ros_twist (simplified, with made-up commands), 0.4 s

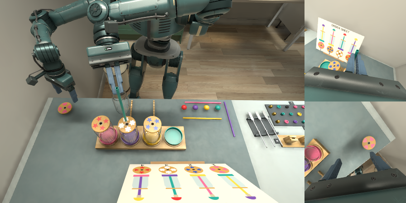R 483 -291 164, 17 -4 -98, -26 -97 0, 86. L 546 10 386, 76 42 -50, 49 -87 1, 6. Base. Camera 770 156 726, -52 -11 -84, -24 97 2

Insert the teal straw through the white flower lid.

right_twist: {linear: {x: 0.000, y: 0.000, z: 0.000}, angular: {x: 0.00, y: 0.00, z: 0.00}}
right_gripper: {position: 0.086}
left_twist: {linear: {x: 0.000, y: -0.002, z: -0.043}, angular: {x: 0.01, y: -0.01, z: -0.01}}
left_gripper: {position: 0.000}
cmd_vel: {linear: {x: 0.000, y: 0.000}, angular: {z: 0.000}}
